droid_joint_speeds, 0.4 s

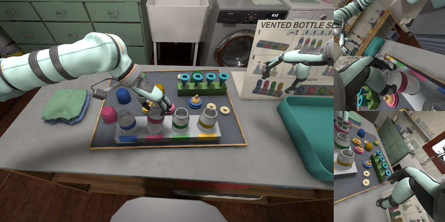R joints 69 96 -46 119 118 -67 27, 470 -285 214, 0 0 -100, 82 57 0, 56, tips 13 5 104, 17 74 105, 3 74 106. L joints 78 59 -58 116 126 -73 -11, 408 59 140, 3 -1 -100, 17 99 -1, 36, tips 6 -19 103, 18 -65 105, 1 -68 106. Torso joints 219. Base. Head 3 45. Camera 152 1 493, 59 5 -81, 6 -100 -1

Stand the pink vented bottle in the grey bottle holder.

[-0.01, 0.02, 0.00, 0.00, 0.01, 0.02, -0.02, 0.30, 0.000, 0.000, 0.000, 0.000, 0.000, 0.000, 0.000, 0.000, 0.000, 0.02, 0.00, -0.01, 0.00, 0.00, -0.01, 0.02, 0.70, -0.002, 0.014, 0.003, 0.001, -0.007, 0.001, 0.000, -0.003, 0.002, 0.000, 0.000, 0.000, 0.000, 0.00, 0.00]
